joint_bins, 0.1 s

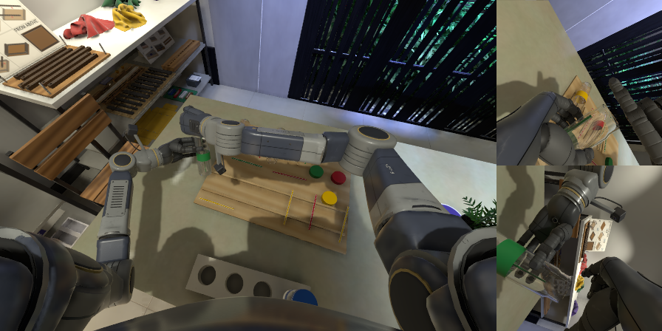R joints 6 69 -89 86 12 -44 -3, 562 159 222, 85 1 -52, 2 100 5, 70, tips 15 -12 123, 15 103 125, 6 43 75, -10 40 67, -21 39 60. L joints 66 23 -56 80 87 -68 35, 520 166 147, 5 -100 -2, -87 -5 50, 41, tips 15 -18 124, 22 -74 126, 4 -74 126, -12 -75 122, -27 -71 109. Torso joints 572. Base. Head 0 57. Camera 103 2 669, 54 0 -84, 0 -100 0

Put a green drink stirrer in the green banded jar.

128 128 128 128 128 128 128 185 128 128 128 128 128 128 128 128 128 128 128 128 128 128 128 128 128 128 128 128 128 128 68 128 128 128 128 128 128 128 128 128 128 128 128 128 128 128 128 128 128 131 128 128
